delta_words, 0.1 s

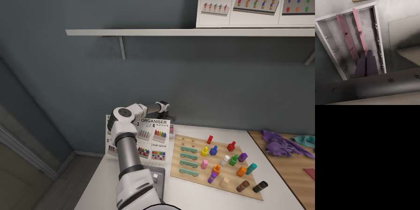R 44 645 590, 1 100 0, -13 0 -99, 2. Base. Camera 712, 0 57 82, 100 0 0

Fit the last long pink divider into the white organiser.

R down 3 close 2 B500500500
